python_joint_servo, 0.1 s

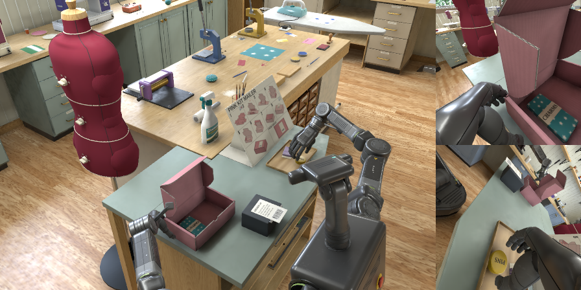R joints 135 82 -118 59 130 -94 -102, 439 -586 887, 19 -3 -98, 20 98 1, 60, tips 15 9 124, 21 84 125, 4 85 125, -12 85 122, -27 87 109. L joints 109 40 -97 78 114 -46 18, 635 99 887, -20 -46 -86, -92 40 0, 74, tips 15 -2 124, 21 -91 125, 4 -91 125, -13 -91 122, -28 -93 108. Torso joints 155. Base. Camera -92 731 1920, 50 -65 -58, -80 -60 -2
right.servo_j([2.352, 1.431, -2.058, 1.031, 2.276, -1.635, -1.789])
right.gripper.move(0.060)
right.move_thumb(0.015, 0.009, 0.124)
right.move_index(0.021, 0.084, 0.125)
right.move_middle(0.004, 0.085, 0.125)
right.move_ring(-0.012, 0.085, 0.122)
right.move_little(-0.027, 0.087, 0.109)
left.servo_j([1.901, 0.690, -1.687, 1.370, 1.998, -0.795, 0.310])
left.gripper.move(0.074)
left.move_thumb(0.015, -0.002, 0.124)
left.move_index(0.021, -0.091, 0.125)
left.move_middle(0.004, -0.091, 0.125)
left.move_ring(-0.013, -0.091, 0.122)
left.move_little(-0.028, -0.093, 0.108)
torso.move(0.155)
base.move(0.000, 0.000, 0.000)

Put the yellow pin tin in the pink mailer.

right.servo_j([2.295, 1.427, -2.065, 1.021, 2.303, -1.613, -1.854])
right.move_thumb(0.014, 0.009, 0.124)
left.gripper.move(0.073)
left.move_ring(-0.013, -0.090, 0.122)
